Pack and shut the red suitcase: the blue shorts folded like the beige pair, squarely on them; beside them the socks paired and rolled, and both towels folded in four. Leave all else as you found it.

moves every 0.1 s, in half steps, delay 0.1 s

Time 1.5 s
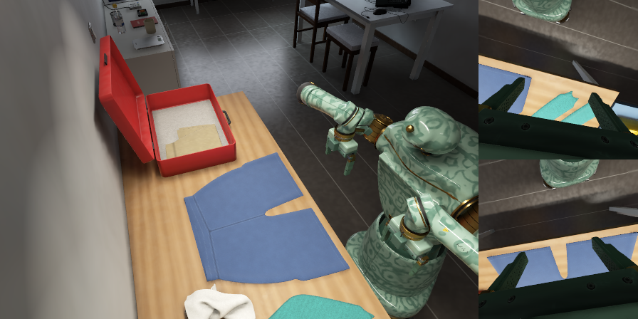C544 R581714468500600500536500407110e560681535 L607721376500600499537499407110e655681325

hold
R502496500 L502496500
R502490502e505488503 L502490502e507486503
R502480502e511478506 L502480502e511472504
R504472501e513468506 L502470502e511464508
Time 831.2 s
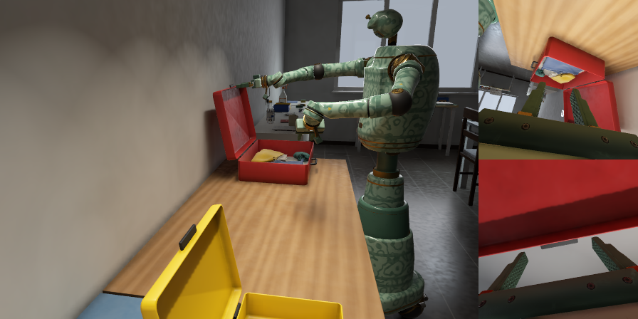C515 R497540788404514525476503403105e612523811 L570588647498564577400500497043e638542583

R504498517531494490495
R504498515530494489500
R504498515530494489495 L502500499
R503498516531494490500e506478508
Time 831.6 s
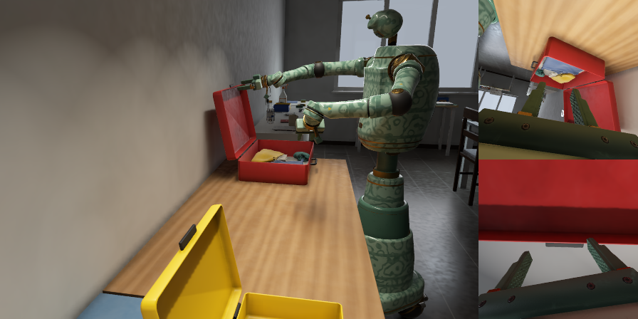C515 R498539791404516524481527406095e613520813 L570588648498564577400500497043e638542583

R504500517529494492495e501478504
R504498517529494492500
R504500515530494489495
R504500515530494489500
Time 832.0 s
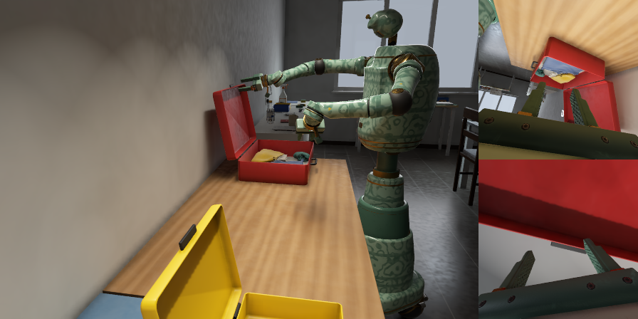C515 R498539795404516523488549413085e614516815 L570588647498564577400500497043e639542583

R503498516529494492494
R503498516529494492500
R504498517531496490495
R506498516530496489500
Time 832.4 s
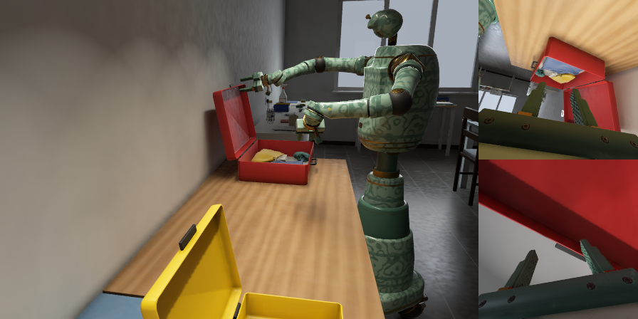C515 R498539798404518523495568427074e615513816 L570588647498564577400500497043e639542583

R504500515528494490495
R503498516529494492500e504480502
R504498517531494490495
R504498515531494490500
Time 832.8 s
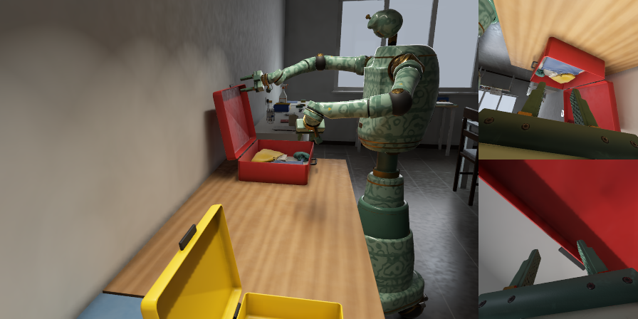C515 R499539802405519523503583444064e616509816 L570588647498564577400500497043e639542582

R504498515528494490495
R504500517528494490500
R504498517531494490495
R503500516531494490500
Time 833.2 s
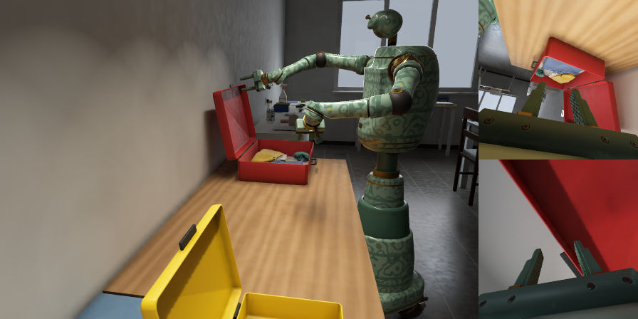C515 R500539805405521523512592464054e617506817 L570588647498564577400500497043e639542582

R504498515529494492495e504496505
R504498515529494492500e508504509
R504500515528496490500e508508509
R503500510518498493500e504504505
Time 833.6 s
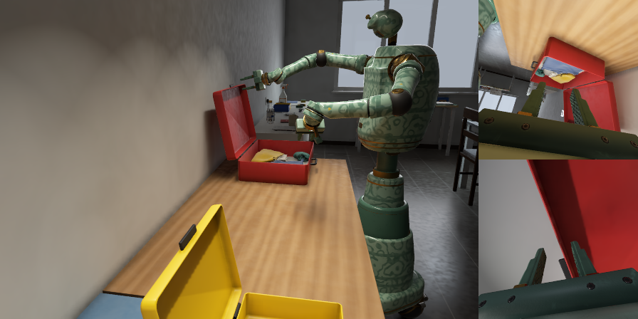C515 R500539808405522524519597487044e618505818 L570588647498564577400500497043e638542582

hold
hold
hold
R485502504500500500495
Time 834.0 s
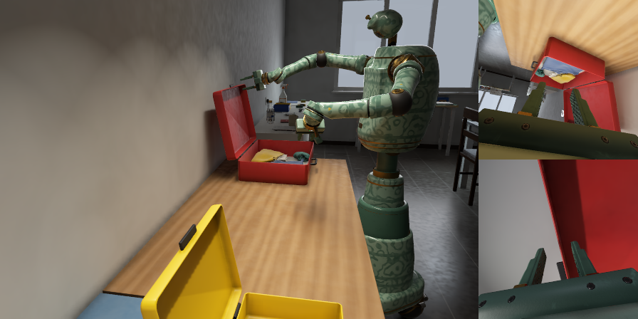C515 R501539810406523525522597495044e618506818 L570588647498564577400500497043e639542582

R469508507
R464510509500500500494
R464510509498500501494
R464508509498500501494
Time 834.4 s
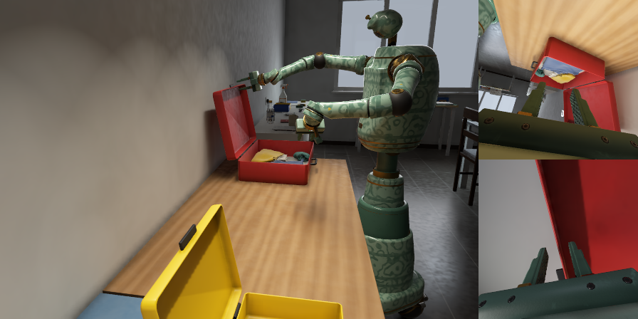C515 R494541811406523525522597494033e614508814 L570588647498564577400500497043e639542582

R468510508500500500495
R481506505
hold
hold
